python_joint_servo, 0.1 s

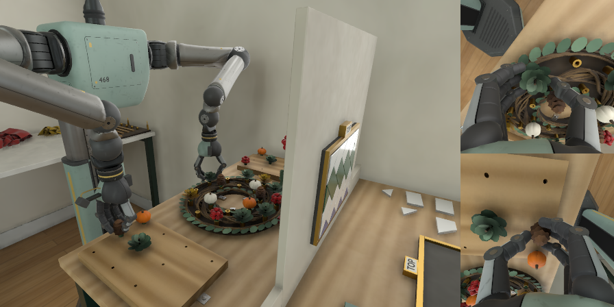R joints 94 48 -125 126 -61 -16 -22, 372 -232 40, 0 0 -100, -100 -9 0, 28, tips 0 -18 143, 23 11 144, 0 28 147, -23 12 144. L joints 90 38 -120 122 -64 -15 25, 385 175 37, 0 -1 -100, 81 58 -1, 48, tips 0 30 144, 23 -28 146, 0 -36 147, -23 -27 146. Torso joints 817. Base. Camera 946 -581 470, -49 80 -34, 85 53 0
right.servo_j([1.637, 0.838, -2.182, 2.197, -1.070, -0.286, -0.388])
right.gripper.move(0.028)
right.move_thumb(0.000, -0.018, 0.143)
right.move_index(0.023, 0.011, 0.144)
right.move_middle(0.000, 0.028, 0.147)
right.move_ring(-0.023, 0.012, 0.144)
left.servo_j([1.574, 0.671, -2.092, 2.129, -1.109, -0.263, 0.445])
left.gripper.move(0.048)
left.move_thumb(0.000, 0.030, 0.144)
left.move_index(0.023, -0.028, 0.146)
left.move_middle(0.000, -0.036, 0.147)
left.move_ring(-0.023, -0.027, 0.146)
torso.move(0.817)
base.move(0.000, 0.000, 0.000)

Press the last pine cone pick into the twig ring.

right.servo_j([1.633, 0.834, -2.182, 2.195, -1.069, -0.288, -0.386])
right.gripper.move(0.014)
right.move_thumb(0.000, 0.003, 0.133)
right.move_index(0.023, 0.007, 0.142)
right.move_middle(0.000, -0.001, 0.137)
right.move_ring(-0.023, 0.005, 0.141)
left.servo_j([1.579, 0.672, -2.091, 2.135, -1.114, -0.265, 0.450])
left.gripper.move(0.033)
left.move_thumb(0.000, 0.001, 0.133)
left.move_index(0.023, -0.014, 0.143)
left.move_middle(0.000, -0.014, 0.142)
left.move_ring(-0.023, -0.015, 0.142)
